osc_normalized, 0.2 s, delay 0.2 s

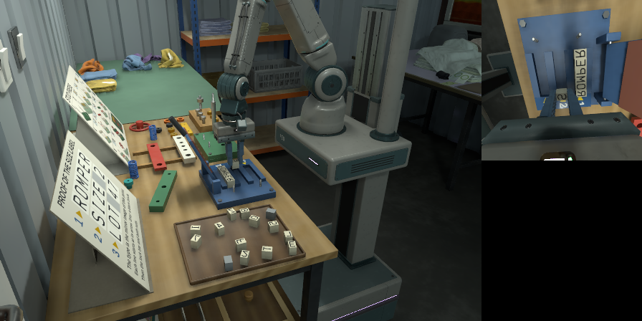R 400 59 62, 0 0 -100, 100 -5 0, 21. Base. Camera 760 981 569, -34 -82 -46, -92 39 -1

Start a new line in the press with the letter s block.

[0.003, -0.010, -0.043, 0.000, 0.000, 0.000, 1.00, 0.000, 0.000, 0.000]
